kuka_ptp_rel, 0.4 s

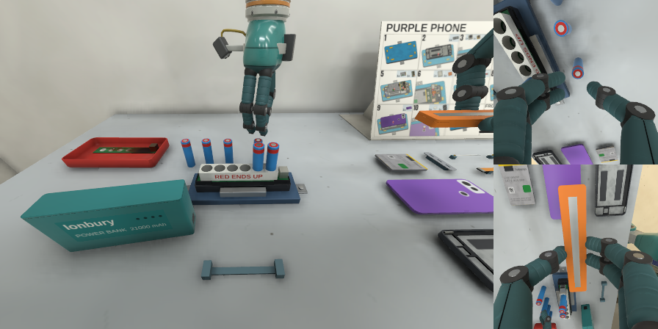R joints 96 89 -77 131 -83 79 63, 367 -263 170, -1 1 -100, -100 -2 1, 18, tips 0 -18 145, 12 18 146, -12 18 146. L joints 108 29 -88 80 -83 77 51, 489 -28 105, -3 0 -100, 93 -37 -3, 26, tips 0 22 146, 12 -21 146, -12 -21 146. Torso joints 444. Base. Head 0 38. Camera 191 0 236, 79 0 -62, 0 -100 0

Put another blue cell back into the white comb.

R: PTP_REL {A1 -0.03, A2 -0.02, A3 -0.03, A4 -0.09, A5 -0.01, A6 -0.02, A7 -0.08}
R: GRIP(3.8)
L: PTP_REL {A1 -1.18, A2 -0.90, A3 -0.65, A4 -1.26, A5 -0.86, A6 -1.01, A7 -0.52}
L: GRIP(26.3)
